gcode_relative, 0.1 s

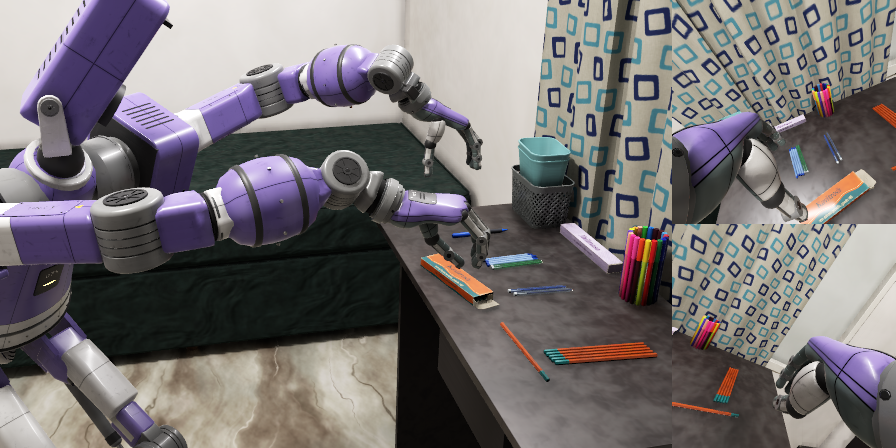R 711 243 226, 39 26 -88, 79 39 46, 11, tips 15 34 124, 21 60 125, 4 60 125, -12 60 122. L 531 569 233, 16 -8 -98, -61 -79 -3, 85, tips 15 3 124, 21 -97 126, 4 -97 125, -12 -98 122. Camera 1115 -699 729, -51 76 -41, 83 55 -1

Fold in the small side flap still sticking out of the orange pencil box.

T1 G91 G1 X0.0 Y0.1 Z-3.0 A0.0 B0.0 C0.0 S10.8
T2 G91 G1 X-0.1 Y0.4 Z-1.6 A0.0 B0.0 C0.0 S84.7
